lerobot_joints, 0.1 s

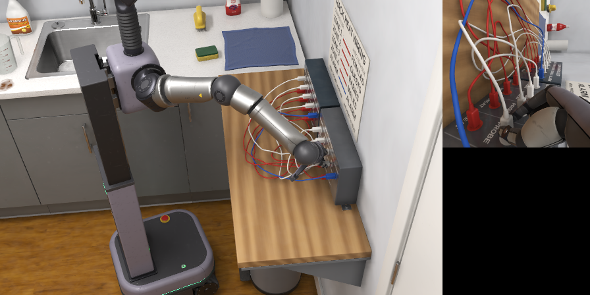R joints 124 42 -34 55 -119 76 11, 508 -506 110, 59 -12 -80, 18 98 -2, 2, tips 15 29 104, 13 49 105, 6 38 53, -9 36 47. Torso joints 846. Base. Camera -174 -1566 1328, 23 70 -68, 93 -35 -5
{"j1.pos": 124.0, "j2.pos": 42.1, "j3.pos": -34.1, "j4.pos": 54.5, "j5.pos": -118.9, "j6.pos": 76.3, "j7.pos": 10.6, "grip.pos": 2, "thumb_x.pos": 15.2, "thumb_y.pos": 28.9, "thumb_z.pos": 104.0, "index_x.pos": 13.3, "index_y.pos": 48.5, "index_z.pos": 105.4, "middle_x.pos": 5.6, "middle_y.pos": 37.9, "middle_z.pos": 52.6, "ring_x.pos": -9.1, "ring_y.pos": 36.3, "ring_z.pos": 47.1, "t1.pos": 846.1, "forward.pos": 0.0, "left.pos": 0.0, "turn_left.pos": 0.0}

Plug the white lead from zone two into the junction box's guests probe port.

{"j1.pos": 117.5, "j2.pos": 42.6, "j3.pos": -31.5, "j4.pos": 45.0, "j5.pos": -119.4, "j6.pos": 79.2, "j7.pos": 12.7, "grip.pos": 0, "thumb_x.pos": 16.2, "thumb_y.pos": 59.8, "thumb_z.pos": 87.4, "index_x.pos": 20.4, "index_y.pos": 16.0, "index_z.pos": 85.5, "middle_x.pos": 5.6, "middle_y.pos": 38.0, "middle_z.pos": 52.6, "ring_x.pos": -9.1, "ring_y.pos": 36.3, "ring_z.pos": 47.1, "t1.pos": 846.1, "forward.pos": 0.1, "left.pos": 0.0, "turn_left.pos": 0.0}
